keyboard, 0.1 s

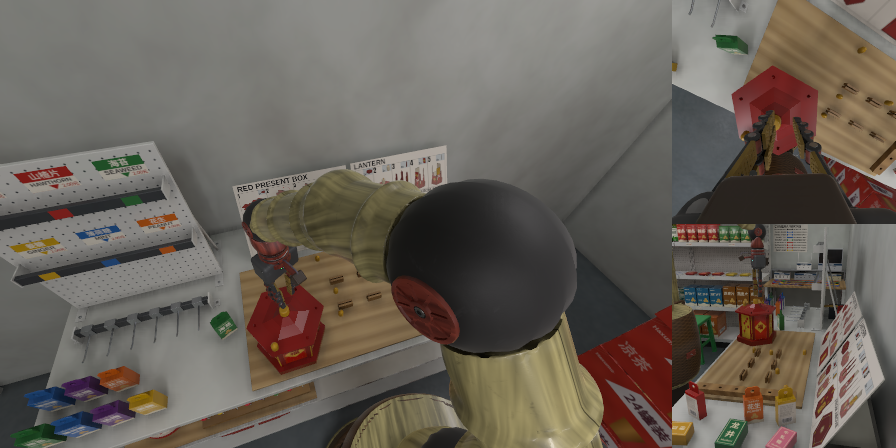R -131 679 363, 0 100 -1, 67 1 74, 29. Camera 945, 0 75 66, 100 0 0

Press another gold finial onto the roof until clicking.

> d6 r1 w25
